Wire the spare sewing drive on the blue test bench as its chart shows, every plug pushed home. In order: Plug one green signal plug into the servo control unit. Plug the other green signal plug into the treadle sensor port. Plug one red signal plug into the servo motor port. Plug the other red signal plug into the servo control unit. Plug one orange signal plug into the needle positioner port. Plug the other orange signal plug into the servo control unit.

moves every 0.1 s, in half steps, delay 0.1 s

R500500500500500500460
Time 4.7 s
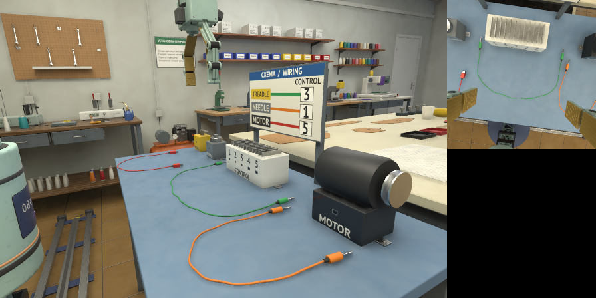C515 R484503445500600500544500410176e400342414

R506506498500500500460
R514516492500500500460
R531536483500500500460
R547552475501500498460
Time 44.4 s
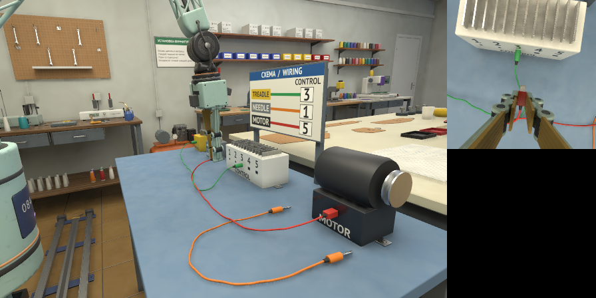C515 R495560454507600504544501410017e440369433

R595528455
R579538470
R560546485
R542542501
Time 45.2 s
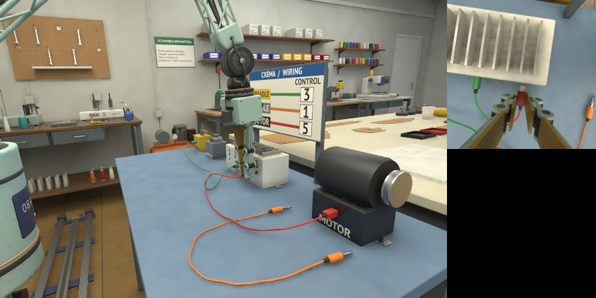C515 R518572447508600504544500410017e458384428

hold
hold
R505500503
R507500504
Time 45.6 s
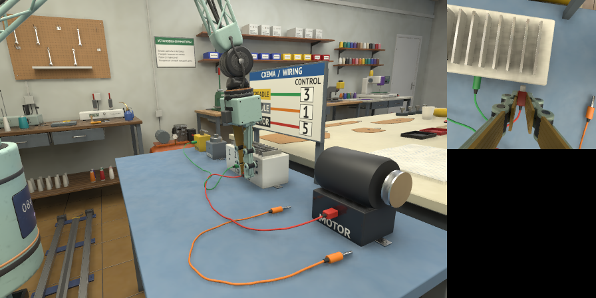C515 R518572447508600504544500410017e458384428

R512500505
R514500506
R519498509
R522500511
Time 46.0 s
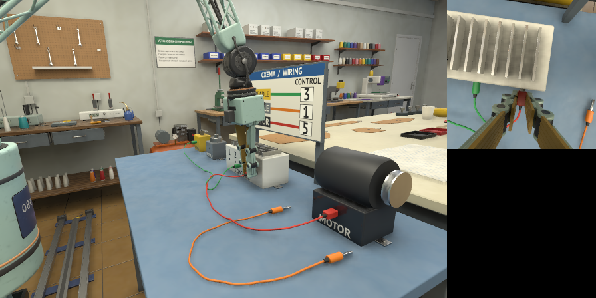C515 R520572448508600504544500410017e459385428

R522500511
R519500509
R522500511
hold
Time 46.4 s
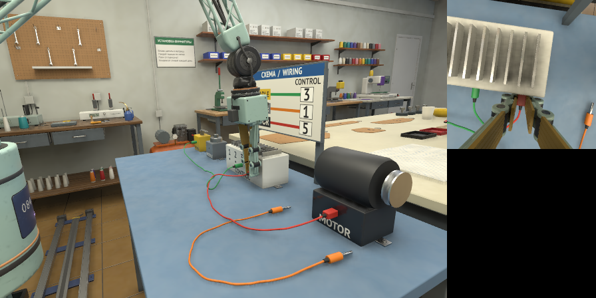C515 R523572450507600503544500410017e460386429

R507500504
R500500500
R498500499
hold
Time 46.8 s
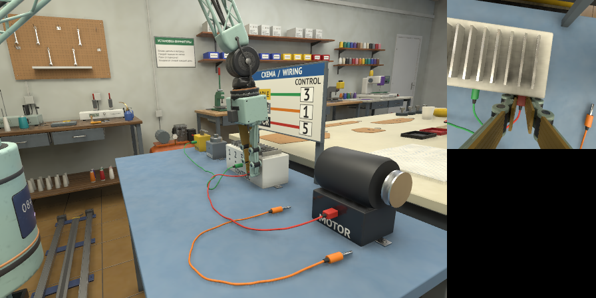C515 R523572450508600504544500410017e460386429

hold
R498500501501500502519
hold
R498500501500500500500
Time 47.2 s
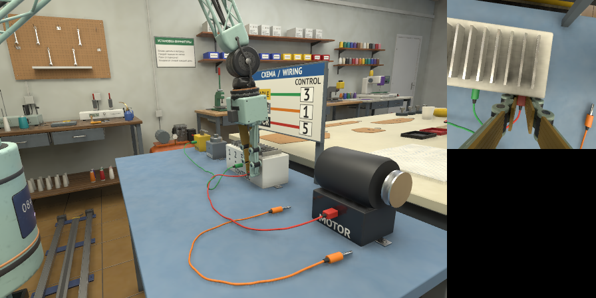C515 R523572450508600504544500410022e460386429

hold
hold
hold
R497492497500500500524
R490478493
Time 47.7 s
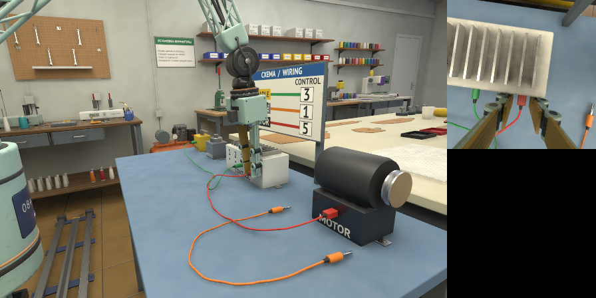C515 R522572450508600504544500410036e460386429

R484468481
R489464468
R502472441
R518480414
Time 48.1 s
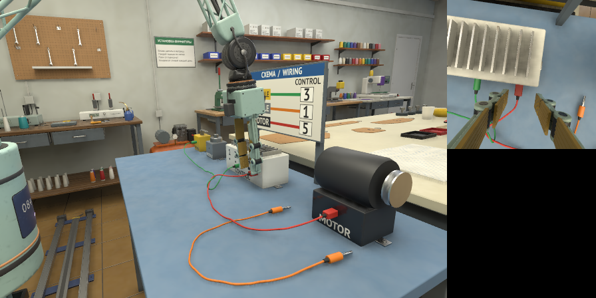C515 R520566445509600504544500410060e456381426

R529490394501502502500
R535498388499504502500
R537500388498504501500
R537500388498504499500
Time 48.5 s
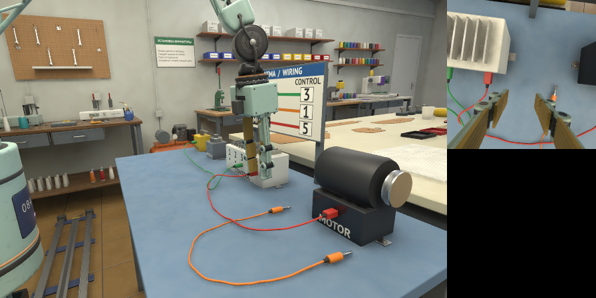C515 R526564423507600505543501409060e458379412

R537500388498504499500
R537500388
R538502390498504499500
R538500390
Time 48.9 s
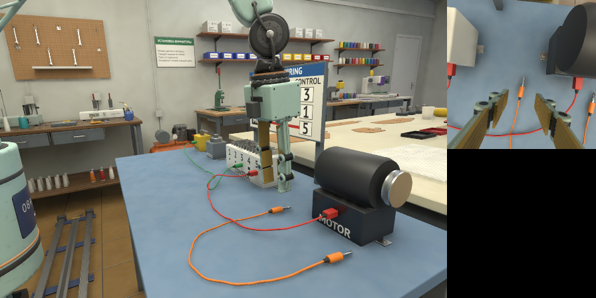C515 R534564401507600505541502409060e461381397

R535500388496504499500
R537502388
R538502390498504499500
R537506388
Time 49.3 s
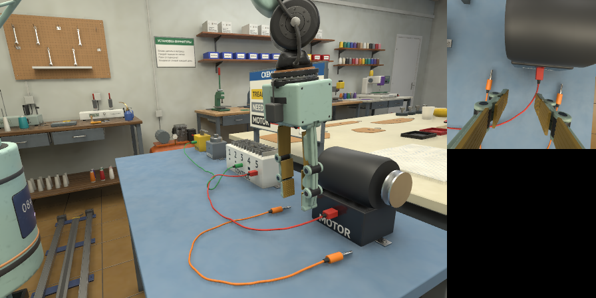C515 R542564378507600505539501408060e464385382

R535514395498504499500
R532528406
R524538431
R513542463
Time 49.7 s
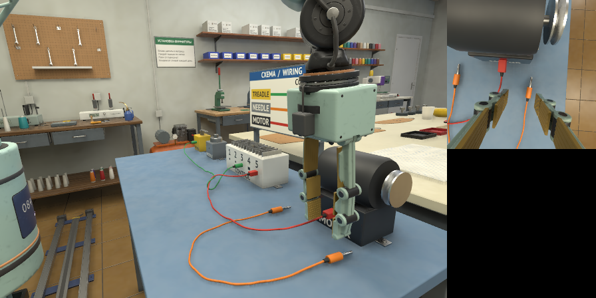C515 R548567359507600505537502407060e468392369

R505532488
hold
R501502502
hold
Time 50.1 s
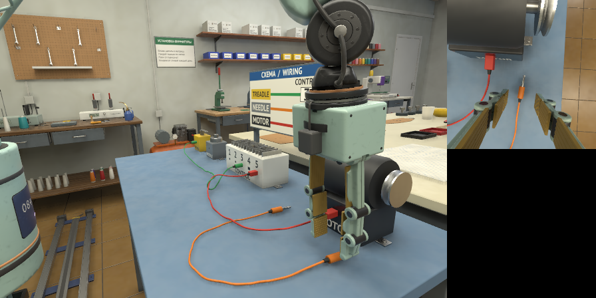C515 R549573354508600504537501407060e471397365

hold
hold
R501510502500502500476
R501522504500504500500
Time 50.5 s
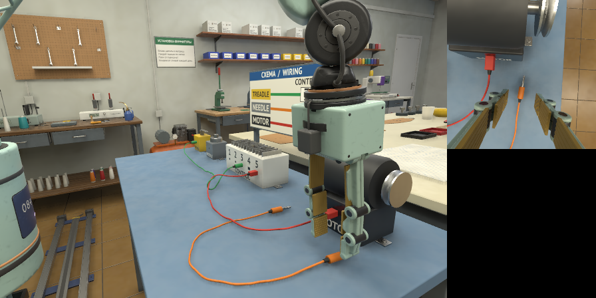C515 R550573354508600504537500407060e471396366

R502536506500506500500
R501542504500506500500
R501540502
R500532500499502498500
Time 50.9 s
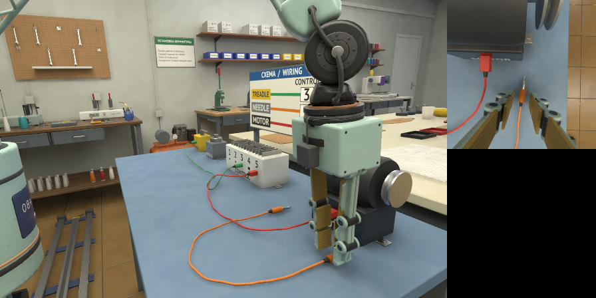C515 R550579355508600504534501406036e474401366

R500514500
hold
R500506500500500500464
hold
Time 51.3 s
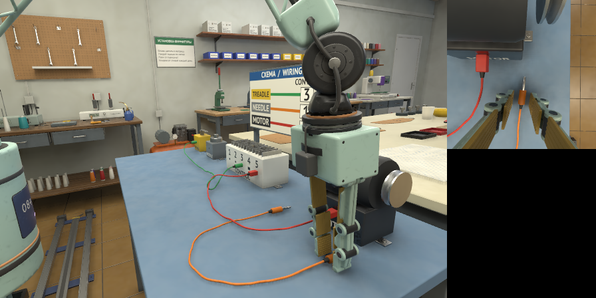C515 R550583355509600503533500405036e475403366

hold
hold
R499502498500500500500
hold
